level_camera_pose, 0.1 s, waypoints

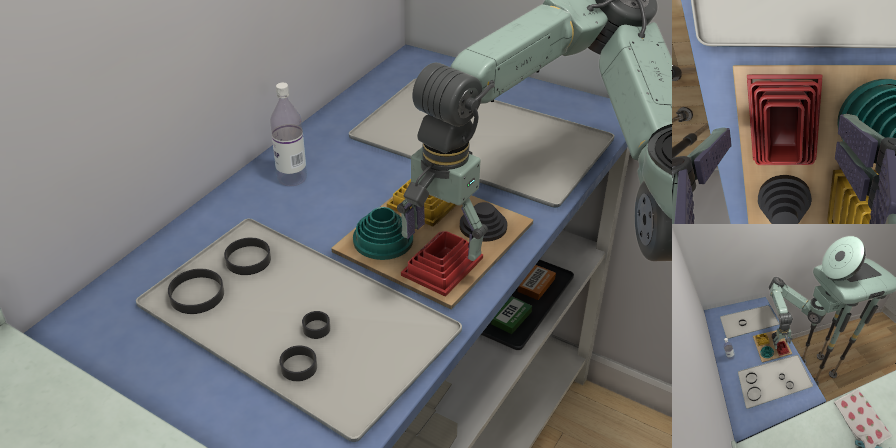R 112 814 974, 0 100 0, -78 0 63, 96. Base. Camera 883, -4 62 78, 100 6 0
R528703494500600500422500563096 B500500500

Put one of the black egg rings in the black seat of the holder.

R527700494500600501422500563095 B501500500
